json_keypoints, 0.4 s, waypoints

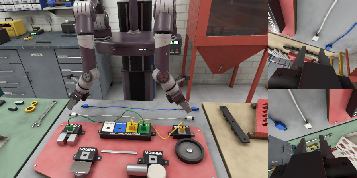R 382 -297 82, 0 -60 -80, 99 -12 9, 40. L 375 297 81, -2 60 -80, -99 -14 -8, 40. Base. Camera 1075 132 618, -84 -12 -52, -11 99 -5
{"right": {"points": [382.0, -224.4, 178.1, 352.3, -293.0, 79.6, 411.5, -300.1, 84.8]}, "left": {"points": [376.9, 224.2, 176.6, 345.5, 292.7, 78.5, 404.6, 300.9, 83.6]}, "base": [0.0, 0.0, 0.000]}

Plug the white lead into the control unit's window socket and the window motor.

{"right": {"points": [375.8, -215.7, 140.0, 346.7, -300.2, 54.6, 406.5, -300.1, 55.0]}, "left": {"points": [372.7, 223.7, 139.7, 340.3, 307.6, 54.8, 400.2, 309.2, 54.6]}}
